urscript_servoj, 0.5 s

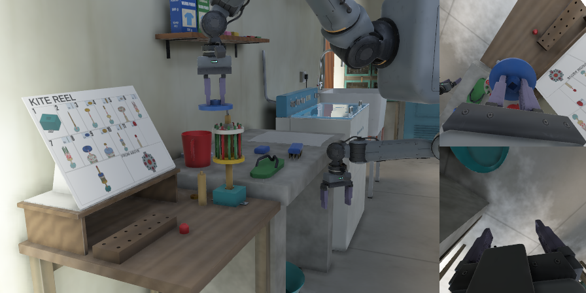R joints 9 -7 -40 76 -2 -87 42, 388 51 598, 0 0 -100, 0 -100 0, 94. L joints 30 135 -40 121 -67 31 83, 226 575 1037, 0 0 -100, 29 96 0, 30. Torso joints 338. Base. Camera -897 925 1147, 93 -30 -21, -31 -95 -3
servoj([0.1575, -0.1286, -0.6953, 1.3214, -0.0303, -1.5245, 0.7353]) # right
rq_move(0) # right
servoj([0.5195, 2.3633, -0.7028, 2.1108, -1.1765, 0.5475, 1.4517]) # left
rq_move(174) # left
set_torso([0.338])
set_base([0.000, 0.000, 0.0000])

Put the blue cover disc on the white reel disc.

servoj([0.1556, -0.1290, -0.6956, 1.3221, -0.0302, -1.5242, 0.7356]) # right
servoj([0.3255, 2.2895, -0.4077, 2.1458, -1.1702, 0.5545, 1.6791]) # left
rq_move(254) # left
set_base([0.000, 0.000, 0.0004])
